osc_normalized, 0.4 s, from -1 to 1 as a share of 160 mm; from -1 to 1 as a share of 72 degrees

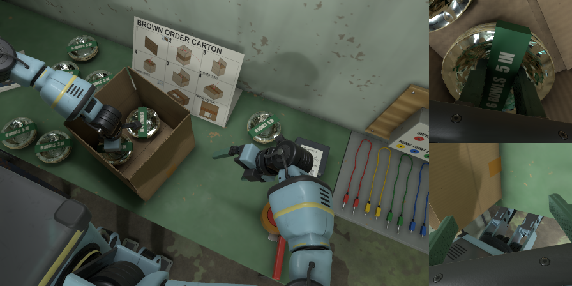R 398 -333 255, -9 64 -76, -1 -76 -65, 110. L 366 90 53, -6 12 -99, -87 -50 0, 31. Base. Camera 121 -407 1054, 37 17 -91, 41 -91 0

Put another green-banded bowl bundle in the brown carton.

[0.000, 0.000, 0.000, 0.000, 0.000, 0.000, -1.00, 0.000, 0.000, 0.000, 0.000, 0.000, 0.000, 0.13, 0.000, 0.000, 0.000]
